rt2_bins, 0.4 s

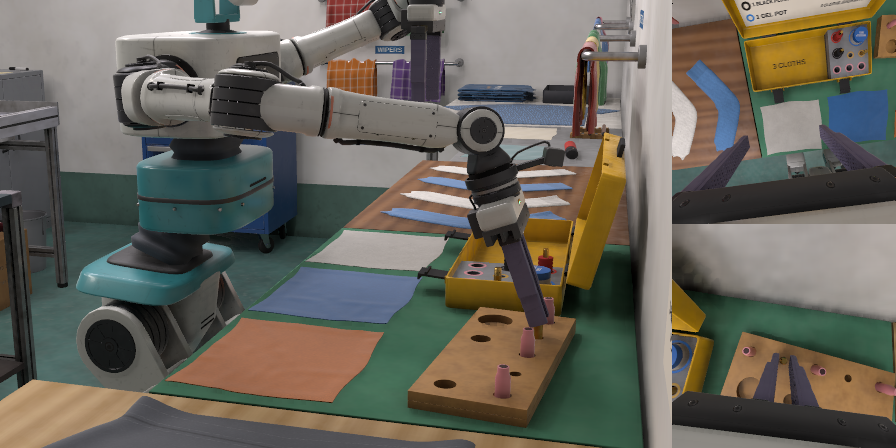R 663 -335 856, 34 0 -94, 0 -100 0, 19. L 413 155 1092, 0 0 -100, 0 -100 0, 128. Base. Camera 740 -1544 1265, -28 93 -23, 96 28 -1

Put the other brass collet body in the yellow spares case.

0 128 128 128 128 128 128 230 128 128 128 128 128 128 0 128 128 128
